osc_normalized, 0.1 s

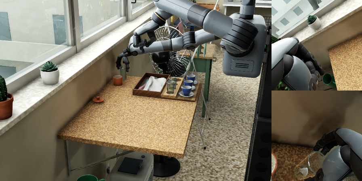R 783 -356 77, 0 0 -100, 86 -51 0, 62, tips 16 7 123, 27 86 124, 6 86 124, -13 40 67. L 459 313 410, 1 0 -100, -96 -27 -1, 0, tips 23 -44 81, 23 -47 124, 6 -44 75, -13 -40 67. Base. Camera 91 1617 794, 27 -88 -39, -96 -29 0

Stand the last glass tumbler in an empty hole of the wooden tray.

[0.000, 0.000, 0.000, 0.000, 0.000, 0.000, -0.24, -0.001, 0.022, 0.000, -0.001, -0.010, 0.001, 0.000, -0.010, 0.000, 0.000, 0.000, 0.000, 0.000, 0.000, 0.000, 0.000, 0.000, 0.000, 1.00, 0.000, 0.000, 0.000, 0.000, 0.000, 0.000, 0.000, 0.000, 0.000, 0.000, 0.000, 0.000, 0.000, 0.000, 0.000]
